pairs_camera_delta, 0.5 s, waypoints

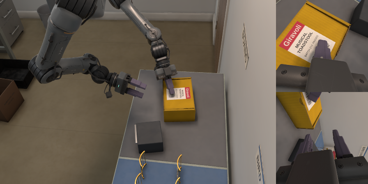R 19 -6 1376, 93 36 -4, 23 -67 -71, 50. L 163 -2 1436, 30 95 -4, -95 29 -15, 0. Base. Camera 1142, -9 -69 -72

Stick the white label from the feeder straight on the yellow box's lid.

R: position x=-2 y=+0 z=-1 rotation rx=+0.0 ry=+0.1 rz=-0.1 | L: position x=+6 y=+2 z=+4 rotation rx=+0.7 ry=-0.3 rz=+0.2 grip=+1 | base forward=+0 left=+0 turn_left=+0.0
